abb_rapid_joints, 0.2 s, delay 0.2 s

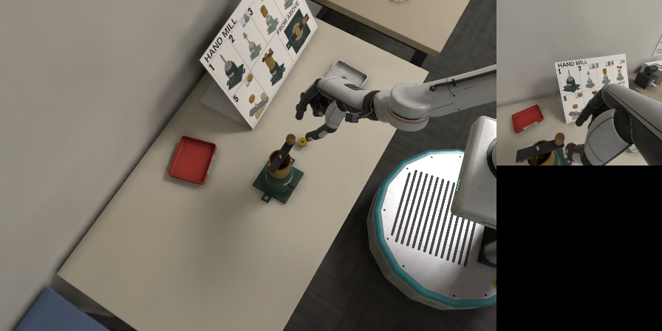R joints -24 -3 123 -63 36 114, 626 168 1026, 38 37 -85, 67 -74 -2, 24, tips 21 34 177, 22 96 178, 9 62 106, -14 57 94, -30 56 85. Torso joints 463. Camera 540 695 2119, 16 -32 -94, -93 -36 -3
MoveAbsJ [-23.5,-2.8,122.5,-63.3,36.3,113.7], vmax, fine, tool0;
g_MoveTo 23.5;
Set_thumb [21.4,33.8,176.6];
Set_index [21.9,95.7,178.3];
Set_middle [9.1,61.6,105.6];
Set_ring [-14.2,57.2,94.2];
Set_little [-29.9,55.5,84.6];
Set_torso [463.3];

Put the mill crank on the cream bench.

MoveAbsJ [-25.8,-3.0,124.7,-69.8,36.2,131.9], vmax, fine, tool0;
g_MoveTo 21.0;
Set_thumb [21.4,36.8,176.6];
Set_index [20.9,95.7,178.3];
Set_middle [9.0,61.6,106.0];
Set_ring [-14.3,57.3,94.7];
Set_little [-30.3,55.6,85.1];
